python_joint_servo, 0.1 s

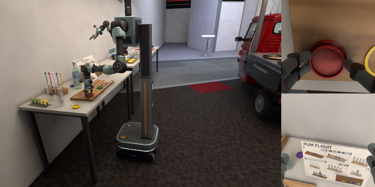R joints 31 23 126 33 -103 98, 581 -259 1296, 74 18 -64, 23 -97 0, 126, tips 0 -75 146, 12 74 147, -12 74 147. L joints -11 18 102 17 -90 94, 360 328 852, 1 1 -100, 0 -100 -1, 53, tips 0 34 145, 12 -35 147, -12 -36 147. Torso joints 867. Base. Camera -432 1618 1430, 22 -90 -38, -97 -22 -2
right.servo_j([0.541, 0.410, 2.204, 0.579, -1.791, 1.714])
right.gripper.move(0.126)
right.move_thumb(0.000, -0.075, 0.146)
right.move_index(0.012, 0.074, 0.147)
right.move_middle(-0.012, 0.074, 0.147)
left.servo_j([-0.193, 0.318, 1.786, 0.305, -1.575, 1.639])
left.gripper.move(0.053)
left.move_thumb(0.000, 0.034, 0.145)
left.move_index(0.012, -0.035, 0.147)
left.move_middle(-0.012, -0.036, 0.147)
torso.move(0.867)
base.move(0.000, 0.000, 0.000)

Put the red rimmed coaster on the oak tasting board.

left.servo_j([-0.192, 0.321, 1.815, 0.308, -1.602, 1.648])
left.gripper.move(0.038)
left.move_thumb(0.000, 0.023, 0.143)
left.move_index(0.012, -0.025, 0.145)
left.move_middle(-0.012, -0.025, 0.145)
